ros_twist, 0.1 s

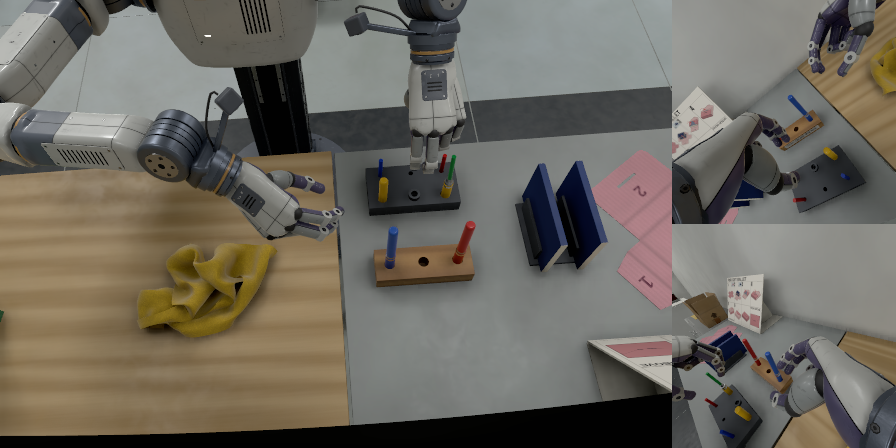R 513 141 185, -31 70 -64, 92 40 0, 34, tips 15 22 124, 24 71 125, 6 71 125, -10 40 66, -21 39 60. L 420 287 172, 1 0 -100, -100 -1 -1, 47, tips 15 -16 125, 24 -77 125, 6 -79 125, -9 -40 66, -21 -39 60. Base. Camera 901 167 868, -46 -1 -89, 5 100 -4

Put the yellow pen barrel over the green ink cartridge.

right_twist: {linear: {x: 0.000, y: 0.000, z: 0.000}, angular: {x: 0.00, y: 0.00, z: 0.00}}
right_gripper: {position: 0.034}
right_thumb: {thumb_x: 0.000, thumb_y: 0.000, thumb_z: 0.000}
right_index: {index_x: 0.000, index_y: 0.000, index_z: 0.000}
right_middle: {middle_x: 0.000, middle_y: 0.000, middle_z: 0.000}
right_ring: {ring_x: 0.000, ring_y: 0.000, ring_z: 0.000}
right_little: {little_x: 0.000, little_y: 0.000, little_z: 0.000}
left_twist: {linear: {x: 0.007, y: -0.079, z: -0.022}, angular: {x: 0.01, y: 0.05, z: 1.06}}
left_gripper: {position: 0.039}
left_thumb: {thumb_x: 0.005, thumb_y: -0.042, thumb_z: -0.010}
left_index: {index_x: -0.005, index_y: 0.026, index_z: -0.006}
left_middle: {middle_x: 0.000, middle_y: 0.017, middle_z: -0.005}
left_ring: {ring_x: 0.000, ring_y: 0.000, ring_z: 0.000}
left_little: {little_x: 0.000, little_y: 0.000, little_z: 0.000}
cmd_vel: {linear: {x: 0.000, y: 0.000}, angular: {z: 0.00}}
